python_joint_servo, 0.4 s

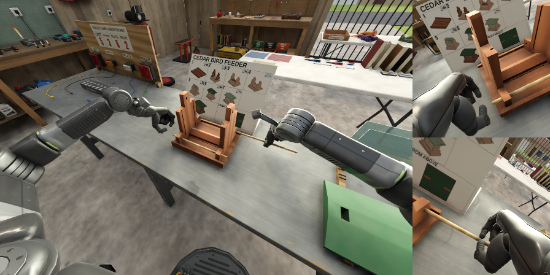R joints 78 32 -73 101 42 -83 81, 572 -96 41, 4 16 -99, 97 -24 0, 0, tips 18 36 106, 19 54 107, 7 45 63, -10 43 56, -22 42 51. L joints 62 68 -50 98 88 -60 15, 521 315 69, -8 -30 -95, -97 26 0, 8, tips 18 -30 106, 18 -63 108, 7 -43 74, -10 -40 66, -22 -39 59. Torso joints 231. Base. Head 16 40. Camera 124 24 480, 67 21 -71, 27 -96 -3
right.servo_j([1.362, 0.563, -1.279, 1.759, 0.729, -1.456, 1.416])
right.gripper.move(0.000)
right.move_thumb(0.018, 0.036, 0.106)
right.move_index(0.019, 0.054, 0.107)
right.move_middle(0.007, 0.045, 0.063)
right.move_ring(-0.010, 0.043, 0.056)
right.move_little(-0.022, 0.042, 0.051)
left.servo_j([1.086, 1.190, -0.874, 1.718, 1.539, -1.052, 0.257])
left.gripper.move(0.008)
left.move_thumb(0.018, -0.030, 0.106)
left.move_index(0.018, -0.063, 0.108)
left.move_middle(0.007, -0.043, 0.074)
left.move_ring(-0.010, -0.040, 0.066)
left.move_little(-0.022, -0.039, 0.059)
torso.move(0.231)
base.move(0.000, 0.000, 0.000)
head.move(0.273, 0.695)

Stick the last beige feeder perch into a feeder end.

right.servo_j([1.387, 0.505, -1.303, 1.718, 0.726, -1.468, 1.444])
right.move_thumb(0.018, 0.036, 0.105)
right.move_little(-0.021, 0.041, 0.051)
left.servo_j([1.089, 1.191, -0.873, 1.721, 1.539, -1.055, 0.260])
left.move_index(0.017, -0.063, 0.108)
left.move_middle(0.007, -0.043, 0.075)
torso.move(0.230)
